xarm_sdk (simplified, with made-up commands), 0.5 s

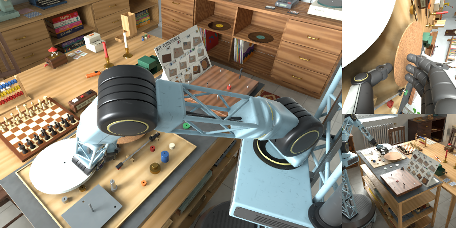R 715 -29 869, 14 -82 -56, 10 -55 83, 34, tips 0 -29 175, 30 28 178, 0 28 178, -30 28 178. Base. Camera 223 590 1709, 25 -70 -67, -95 -32 -1
arm.set_servo_cartesian([714.7, -29.0, 869.2, 124.1, 0.1, 10.1])
arm.set_gripper_position(188)
arm.move_thumb(0.0, -29.0, 175.2)
arm.move_index(30.3, 27.8, 177.7)
arm.move_middle(0.0, 28.0, 178.0)
arm.move_ring(-30.3, 28.3, 177.9)
base.move(0.0, 0.0, 0.0)

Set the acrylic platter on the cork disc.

arm.set_servo_cartesian([707.1, 18.5, 897.8, 127.0, 0.2, 10.7])
arm.set_gripper_position(200)
arm.move_thumb(0.0, -30.6, 175.6)
arm.move_index(30.3, 27.9, 177.2)
arm.move_middle(0.0, 27.7, 177.5)
arm.move_ring(-30.3, 28.7, 178.0)
base.move(-0.1, 0.0, 0.0)
